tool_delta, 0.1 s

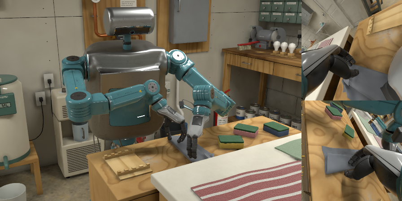R 94 523 1162, 0 100 -1, 92 -1 -40, 26, tips 15 26 124, 21 67 126, 4 68 125. L 151 523 1031, 0 100 0, 30 0 95, 22, tips 15 -28 124, 21 -65 125, 4 -66 125. Base. Camera 560, 0 30 95, 100 1 0

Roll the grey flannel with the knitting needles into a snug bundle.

R496496509500500500501t500499500i500500500m500500500 L504496510500500500503t500501500i500498500m500498500 B500500500
